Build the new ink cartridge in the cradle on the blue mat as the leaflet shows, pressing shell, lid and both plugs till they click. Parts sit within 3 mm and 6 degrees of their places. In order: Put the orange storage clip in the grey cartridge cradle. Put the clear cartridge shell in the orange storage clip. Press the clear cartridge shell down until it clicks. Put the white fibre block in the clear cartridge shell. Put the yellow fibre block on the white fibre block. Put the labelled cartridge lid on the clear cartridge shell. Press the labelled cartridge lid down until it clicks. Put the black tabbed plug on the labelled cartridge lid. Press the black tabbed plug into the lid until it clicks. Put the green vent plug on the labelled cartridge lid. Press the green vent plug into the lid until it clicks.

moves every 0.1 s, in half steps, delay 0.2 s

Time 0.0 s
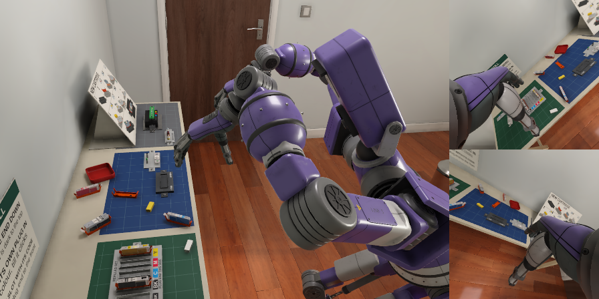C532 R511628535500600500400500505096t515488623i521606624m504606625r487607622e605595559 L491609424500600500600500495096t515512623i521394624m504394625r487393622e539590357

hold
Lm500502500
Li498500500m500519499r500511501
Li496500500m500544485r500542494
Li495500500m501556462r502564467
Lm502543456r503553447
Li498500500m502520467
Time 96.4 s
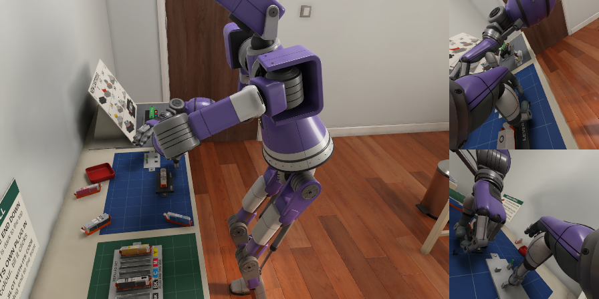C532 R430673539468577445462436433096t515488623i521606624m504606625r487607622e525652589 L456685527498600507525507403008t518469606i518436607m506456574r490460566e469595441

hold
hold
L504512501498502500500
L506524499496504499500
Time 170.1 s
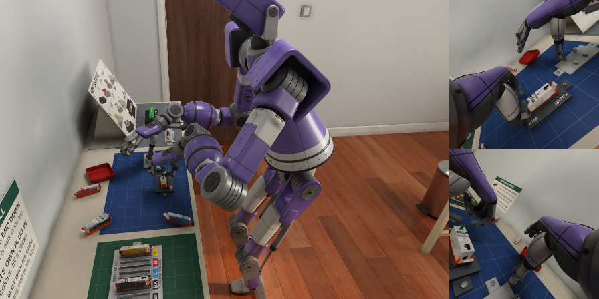C532 R424671521465584458446446435096t515488623i521606624m504606625r487607622e521655580 L450678496489599500599511504004t518467606i518439608m506456574r490460566e503633425

L501500496499484496500
L501500496500488498500
hold
hold
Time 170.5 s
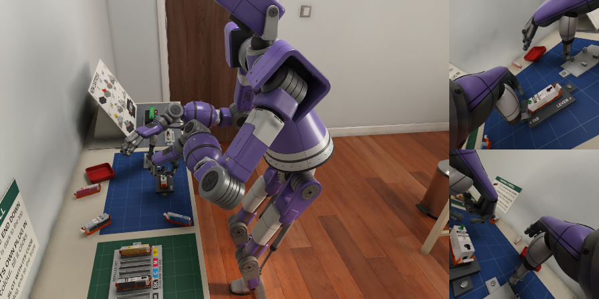C532 R424671521465584458446446435096t515488623i521606624m504606625r487607622e521655580 L450677496491600499598509515004t518467606i518439608m506457574r490460566e502634427

hold
Lt500495500i500505500
hold
hold
Li501505500
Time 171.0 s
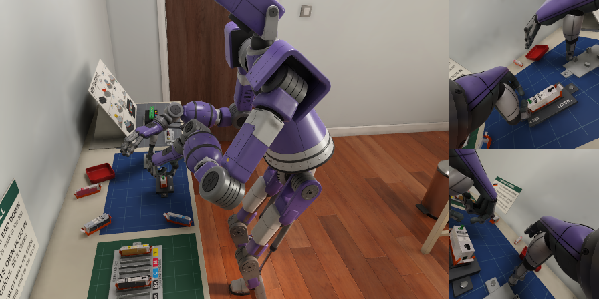C532 R424671521465584458446446435096t515488623i521606624m504606625r487607622e521655580 L450677495491600499598509517001t517465606i518441608m506457574r490460566e502634427

Li501505500
Lt500499500i501505500
Lt500498500
Lt500497500
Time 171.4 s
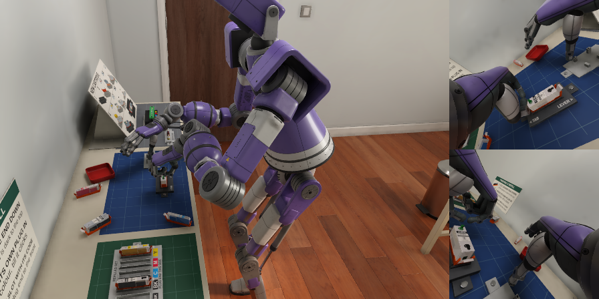C532 R424671521465584458446446435096t515488623i521606624m504606625r487607622e521655580 L450677495491600499598509517000t518462606i519446608m506457574r490460566e502634427

L500504502t500496500i500501499
L501512508t500500499
L500518510500500498500t500499499i500504498m500500499r500500499
L499520506m500500497r500500497
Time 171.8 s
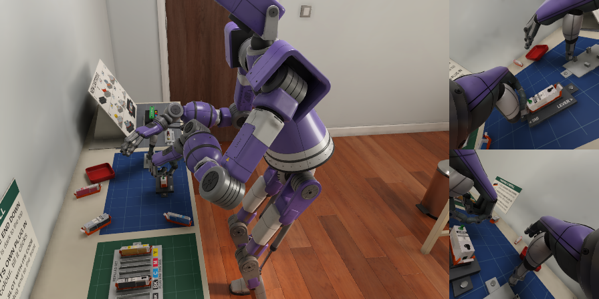C532 R424671521465584458446446435096t515488623i521606624m504606625r487607622e521655580 L450679496491600499598509517000t517460606i519448608m506457574r490460566e502635428

L500522500t501496498i501505498
L500528498t502490495i502510494m500500497r500500497
R498500500 L501528496t503485492i503514491m500500497r500500497
Lm500500497
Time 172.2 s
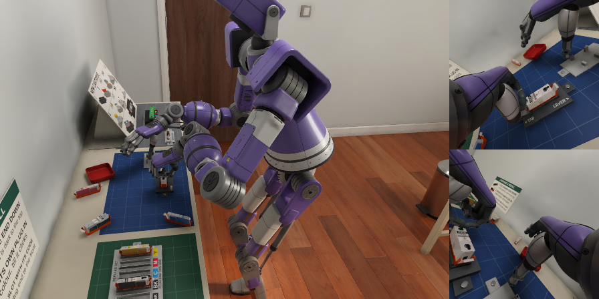C532 R425671521465584458446446435096t515488623i521606624m504606625r487607622e521655580 L450680497491600499598509517000t517460604i520450606m506457571r490460563e502635429

L501526496t503486494m500500497r500500497
Lm500500497r500500497
Lm500500497
Lm500500497r500499498
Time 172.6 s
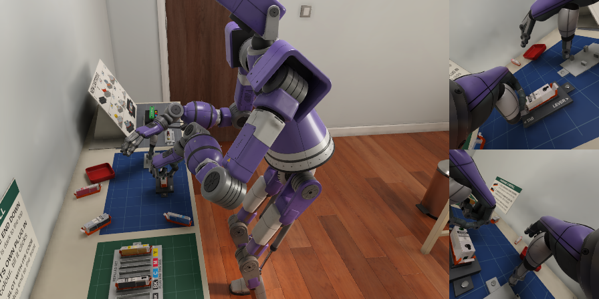C532 R425671521465584458446446435096t515488623i521606624m504606625r487607622e521655580 L450681497491600500598509517000t517460603i520450605m506456567r490459559e503636429

Lm500500497r500499498
Lm500499498
L501528496
Lm500499499r499499499
Li503513493
